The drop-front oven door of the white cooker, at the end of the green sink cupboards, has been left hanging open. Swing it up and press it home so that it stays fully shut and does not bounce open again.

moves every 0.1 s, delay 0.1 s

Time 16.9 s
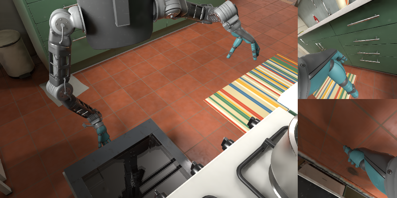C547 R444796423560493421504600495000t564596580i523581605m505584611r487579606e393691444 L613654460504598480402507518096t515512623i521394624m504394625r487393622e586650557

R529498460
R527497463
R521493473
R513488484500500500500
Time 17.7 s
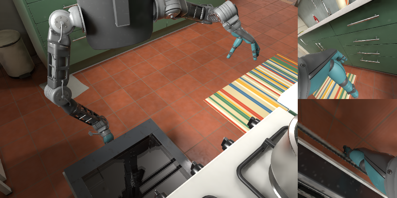C547 R456787406560493420504600495000t564596579i523581605m505584611r487579606e393686432 L613654460503598480402507518096t515512623i521394624m504394625r487393622e586650557

R501494500
Rt501499501
R502498499
hold
Rt501498502
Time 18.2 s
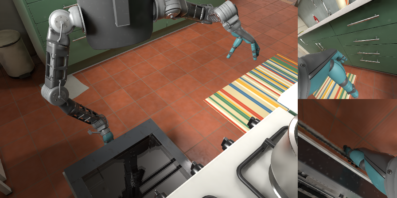C547 R456786407560493420504600495000t564597579i523581605m505584611r487579606e392685431 L613654460503598480402507518096t515512623i521394624m504394625r487393622e586650557

R501493499i501499500
R501485500
R500472499t501497503r500499500
R500460499i500497500r500496499
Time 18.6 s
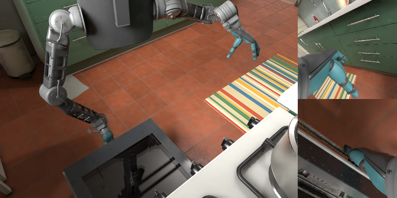C547 R456781407560493420505600494000t563599577i524583605m505584611r487582606e388682429 L613654460504598480402507518096t515512623i521394624m504394625r487393622e586650557

R501450498t503495504i499496499r500495499
R502444496501499501500t503494505i499495499r500494499e471470478
R504441494e472468479
R506441492t503494506i500494498r500493498e474468482
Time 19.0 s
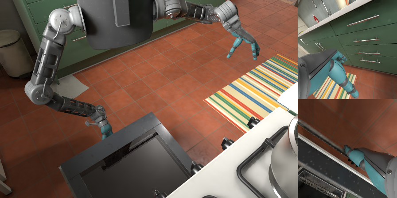C547 R456760406559494420504600495000t562598577i523584606m505584611r486582606e377672421 L613654460503598480402507518096t515512623i521394624m504394625r487393622e586650557

R507441490t501495506i500493498r500492498e477469486
R509441488t501495506r501491498
R511441485500498501500t502495507i499492498
R512442483t502494507i499491497r501491498
